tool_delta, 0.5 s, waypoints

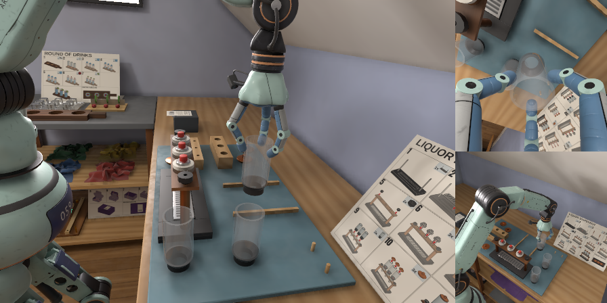R 77 213 515, 1 100 -1, 98 0 20, 50, tips 0 -32 146, 30 17 147, -28 18 146. Base. Camera 449, 3 41 91, 100 -7 0

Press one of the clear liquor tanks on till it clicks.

R548391428501501500485t500531485i461477475m538477476 B500500500
